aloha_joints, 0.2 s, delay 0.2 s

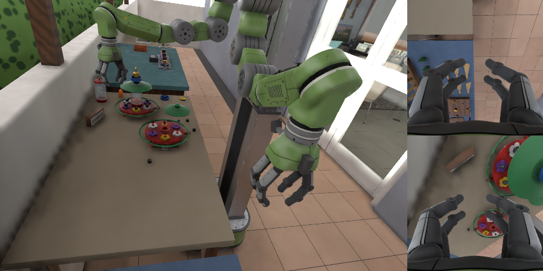R joints -17 9 62 32 133 130 -70, 562 -48 229, 0 0 -100, -77 -64 0, 40, tips 19 -28 147, 18 28 146, -18 28 146, -18 -28 147. L joints 84 2 60 55 70 -160 -15, 134 655 269, 0 0 -100, -100 3 0, 36, tips 18 26 146, 18 -26 146, -18 -26 146, -18 26 146. Torso joints 846. Base. Camera 390 944 611, -22 -81 -54, -97 18 13
[1.458, 0.028, 1.048, 0.964, 1.225, -2.785, -0.264, 0.28, 0.018, 0.026, 0.146, 0.018, -0.026, 0.146, -0.018, -0.026, 0.146, -0.018, 0.026, 0.146, -0.297, 0.160, 1.085, 0.560, 2.324, 2.270, -1.219, 0.32, 0.019, -0.028, 0.147, 0.018, 0.028, 0.146, -0.018, 0.028, 0.146, -0.018, -0.028, 0.147, 0.846, 0.000, 0.000, 0.000]

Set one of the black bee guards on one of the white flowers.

[1.458, 0.031, 1.046, 0.964, 1.225, -2.784, -0.265, 0.29, 0.018, 0.026, 0.146, 0.018, -0.026, 0.147, -0.018, -0.026, 0.147, -0.018, 0.026, 0.147, -0.089, 0.153, 1.107, 0.537, 2.336, 2.244, -1.425, 0.32, 0.019, -0.028, 0.147, 0.018, 0.029, 0.146, -0.018, 0.028, 0.146, -0.018, -0.028, 0.146, 0.846, 0.000, 0.000, 0.000]
